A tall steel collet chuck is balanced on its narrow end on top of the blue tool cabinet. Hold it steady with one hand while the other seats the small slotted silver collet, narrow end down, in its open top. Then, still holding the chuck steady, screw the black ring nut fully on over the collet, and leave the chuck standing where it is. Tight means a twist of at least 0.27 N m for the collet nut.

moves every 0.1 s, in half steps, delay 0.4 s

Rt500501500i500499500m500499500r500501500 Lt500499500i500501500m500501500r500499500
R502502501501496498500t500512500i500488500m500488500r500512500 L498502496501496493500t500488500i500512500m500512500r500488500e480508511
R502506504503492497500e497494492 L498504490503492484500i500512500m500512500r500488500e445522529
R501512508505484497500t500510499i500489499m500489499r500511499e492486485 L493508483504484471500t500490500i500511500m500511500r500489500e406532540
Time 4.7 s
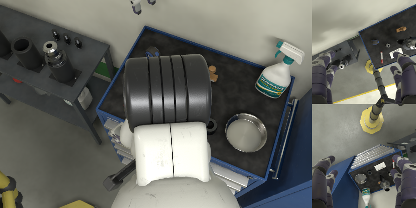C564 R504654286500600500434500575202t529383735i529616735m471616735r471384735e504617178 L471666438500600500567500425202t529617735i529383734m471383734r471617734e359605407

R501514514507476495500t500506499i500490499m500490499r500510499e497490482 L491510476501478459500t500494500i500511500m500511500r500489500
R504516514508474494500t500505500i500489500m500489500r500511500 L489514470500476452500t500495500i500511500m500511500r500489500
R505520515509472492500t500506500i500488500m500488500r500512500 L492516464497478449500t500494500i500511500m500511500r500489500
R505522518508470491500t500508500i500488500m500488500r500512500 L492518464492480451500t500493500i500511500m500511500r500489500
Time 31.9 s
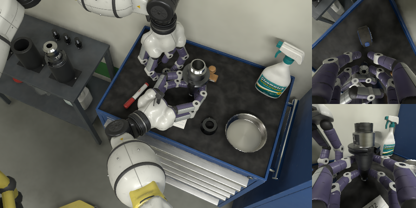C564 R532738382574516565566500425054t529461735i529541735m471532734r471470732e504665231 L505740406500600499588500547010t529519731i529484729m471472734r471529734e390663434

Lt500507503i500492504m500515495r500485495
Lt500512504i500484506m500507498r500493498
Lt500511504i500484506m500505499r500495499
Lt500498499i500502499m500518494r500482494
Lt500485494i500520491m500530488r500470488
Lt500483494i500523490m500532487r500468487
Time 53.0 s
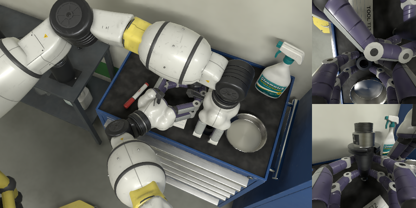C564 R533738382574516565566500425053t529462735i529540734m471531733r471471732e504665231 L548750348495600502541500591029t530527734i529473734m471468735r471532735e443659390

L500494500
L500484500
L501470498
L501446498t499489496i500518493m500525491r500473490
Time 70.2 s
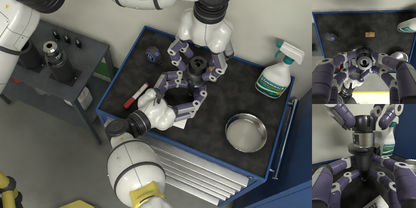C564 R533738382574516565566500425053t530462734i529540734m471531733r471471732e504665231 L534702384500600500598501482056t529541734i529459734m471459734r471541734e420637403

L500500500500406500500
L501498498500406500500
L500500500501404498500
L500500500501404498500e492476488
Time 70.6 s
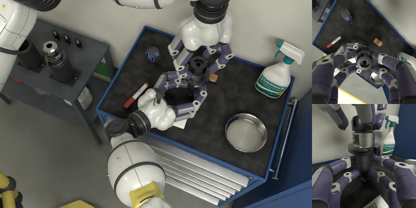C564 R533738382574516565566500425053t530462734i529540734m471531733r471471732e504665231 L534702384499600500590500545056t529541734i529459734m471459734r471541734e419633401

L498498499498404499500
L500498500498404499500
L499500502500406500500e496478480
L500500500500402500500
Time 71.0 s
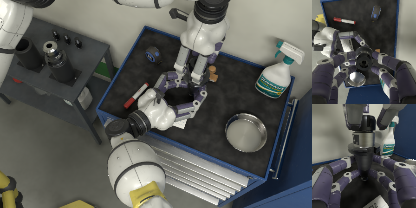C564 R533738382574516565566500425053t530462734i529540734m471531733r471471732e504665231 L534702384500600501535500594056t529541734i529459734m471459734r471541734e418628398

L501498498500416500500t500490500i500511500m500511500r500489500
L499498502500444500500e500502503
L499500502500472500500t500490500i500511500m500512500r500489500
Lt500490500i500511500m500499500r500489500
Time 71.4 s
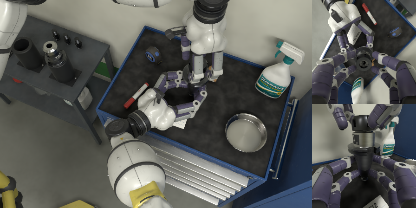C564 R533738382574516565566500425053t530462734i529540734m471531733r471471732e504665231 L534702384500600500460500592056t529541734i529459734m471459734r471541734e417624394

Lt500498499i500506498m500507497r500495498
L500500500500504500500t500492496i500517493m500519493r500484494
L500502500500504500500t500486493i500528488m500531488r500474489
L500500500500504500500t500482493i500530487m500532488r500470487
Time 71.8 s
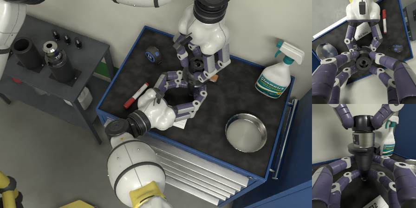C564 R533738382574516565566500425053t530462734i529540734m471531733r471471732e504665231 L534701384500600500437500578032t529528734i529470735m471466735r471530735e417624394

L499498502500512500500m500530489
L499498502500524500500m500529489
L499498502500548500500t499485494r500470488
L500498500500576500500
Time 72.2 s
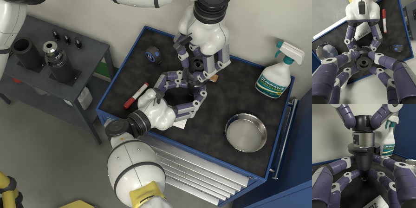C564 R533738382574516565566500425053t530462734i529540734m471531733r471471732e503665231 L534702384500600500439500579028t530526732i529473733m471471733r471529733e417624395

L500498500499594502500
L499498502499600502500
L500498500500596500500
L498498499500596500500
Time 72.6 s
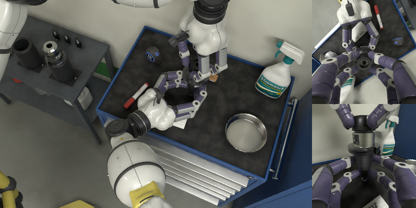C564 R533738382574516565566500425053t530462734i529540734m471531733r471471732e503665231 L534702384500600500480500598027t530526732i529473733m471471733r471529733e417626397

L498498499500592500500e502510507
L500500500500586500500e502502501
L498498499500584500500
L500498500500582500500
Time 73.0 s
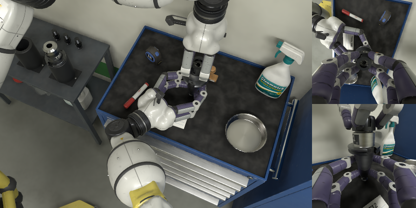C564 R533738382574516565566500425053t530462734i529540734m471531733r471471732e504665231 L534702384500600500545500589027t530526732i529473733m471471733r471529733e418632401

L500500500499590502500
L498500499500594503500e506514505
L498500499500594500500
L498500499500594500500
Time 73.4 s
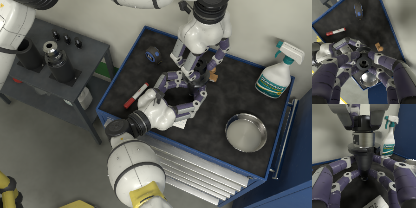C564 R533738382574516565566500425053t530462734i529540734m471531733r471471732e504665231 L534702384501600500594499535027t530526732i529473733m471471733r471529733e418635402

L497500500500592500500
L500500500500594503500e504514501
L498500499500594503500
L498500499502590501500
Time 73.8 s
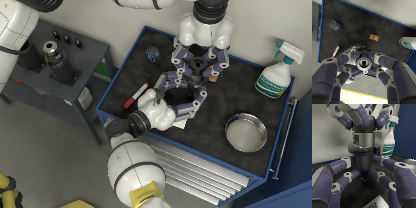C564 R532738382574516565566500425053t530462734i529540734m471531733r471471732e504665231 L534702384501600500596499472027t530526732i529473733m471471733r471529733e419639404

L499500502500590500500i501528488m501528489r501469487
L499500502499594502500
L500500500500594503500e506510500
L498500499502594501500
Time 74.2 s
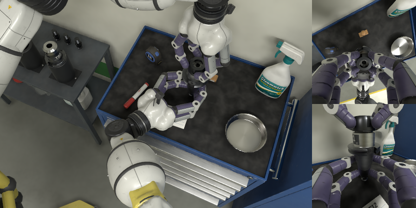C564 R532738382574516565566500425053t530462734i529540734m471531733r471471732e503665231 L534702384501600500553500415027t530526732i529473733m471471733r471529733e420642406

L498500499502592501500
L499500502500594500500
L500500500500592500500i501528488m501528490r501469487e503510503
L499500502502594501500
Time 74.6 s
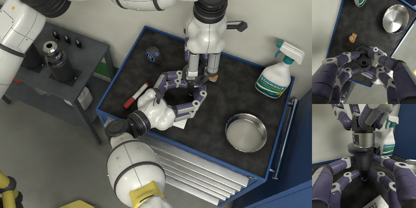C564 R532738382575516565566500425053t529462734i529540734m471531733r471471732e503665232 L534702384500600500483500401027t530526732i529473733m471471733r471529733e421645407

L500500500502588501500
L500500500500566500500
L499500502500544500500t499489496i501521492m501521493r501476491
L499500502502520501500t500496499i500507498m500507498r500492498
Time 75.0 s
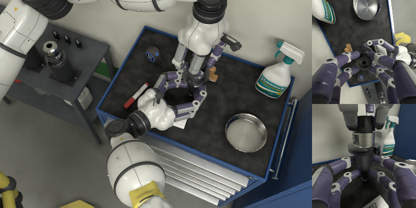C564 R532738382575516565566499425053t529462734i529540734m471531733r471471732e503665232 L534702384501600500421500438027t530526732i529473733m471471733r471529733e422648408

L500500500502506501500t500501500i500499500m500499500r500501500
Lt500503500i500497500m500497500r500503500
Lt500505500i500496500m500496500r500505500
Lt499512501i500490500m500490500r500510500
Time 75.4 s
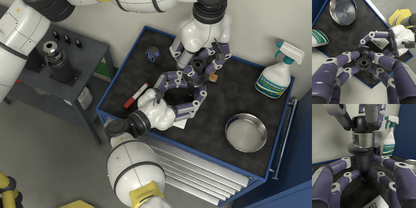C564 R532738382575516565566499425053t529462734i529540734m471531733r471471732e503665232 L534702384500600500404500471028t531526732i529472733m471471733r471529734e423650408

Lt499514502i500489501m500489501
Lt499509502i500490501m500493501r500506501
L498500499500496500500t499502501i500497501m500498501
L498500499500484500500
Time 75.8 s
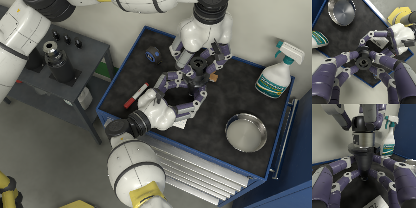C564 R533738382574516565566500425053t530462734i529540734m471531733r471471732e504665231 L534702384500600500404500471041t531533733i529466734m471465734r471535734e423650408

L500500500500468500500t500499500m500501500e495486496
L501500498500440500500e494474492
L501498498498416499500
L500498500498406499500
